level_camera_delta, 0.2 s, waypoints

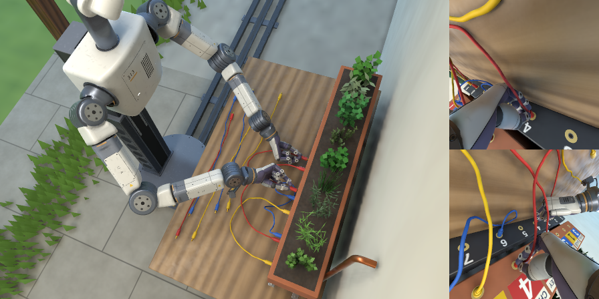R 100 1280 439, 87 16 -47, 32 54 78, 0, tips 15 41 124, 24 45 124, 6 57 127, -10 42 56, -22 42 51. L 166 1381 608, 95 15 -27, 30 -66 69, 0, tips 15 -42 124, 24 -58 126, 5 -50 124, -10 -41 57, -21 -41 51. Base. Camera 1422, -9 90 42, 99 10 0

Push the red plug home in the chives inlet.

R507501495500501500501t503521491i497493496m499485493r499502499l500500500 L508499497500500500501t502485494i498509497m500506497r499499499l500500500 B500500500
